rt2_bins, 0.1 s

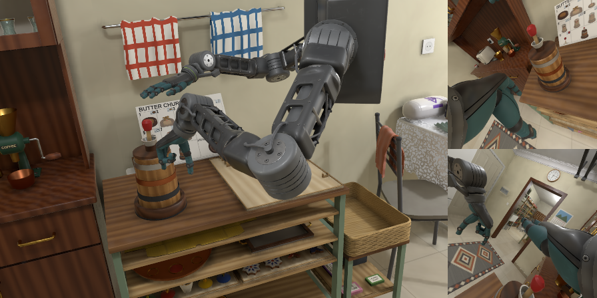R 554 79 388, 18 43 -88, 35 81 47, 30, tips 55 104 74, 27 143 96, 4 154 102, -17 145 97. L 462 259 269, -1 -1 -100, -99 17 1, 55, tips 15 1 125, 15 -94 126, 6 -44 74, -10 -40 66. Base. Camera -45 1188 749, 33 -86 -38, -94 -32 -8

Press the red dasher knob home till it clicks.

1 128 128 128 128 128 128 175 128 128 128 128 128 128 128 128 128 128 128 128 128 128 128 128 128 128 110 128 128 128 128 128 128 128 128 128 128 128 128 128 128 128
